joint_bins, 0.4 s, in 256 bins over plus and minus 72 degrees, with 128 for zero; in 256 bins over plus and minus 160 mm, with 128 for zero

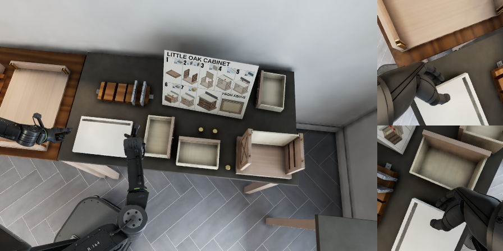R joints 61 29 -84 69 77 -50 122, 598 -77 967, 10 84 -54, 24 -55 -80, 32, tips 12 17 105, 20 61 106, 5 62 105, -9 34 56, -18 33 50. L joints 81 49 -125 112 35 -47 -136, 485 186 968, 68 -50 -54, 23 -55 80, 32, tips 13 -17 105, 20 -62 105, 6 -62 105, -8 -34 55, -18 -33 50. Torso joints 908. Base. Camera 431 -473 2087, 29 16 -94, 49 -87 1

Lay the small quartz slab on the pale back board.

122 122 128 118 128 133 123 100 128 128 128 128 128 128 128 128 128 128 128 128 128 128 128 119 121 129 118 124 132 132 102 128 128 128 128 128 128 128 128 128 128 128 128 128 128 128 128 128 128 128
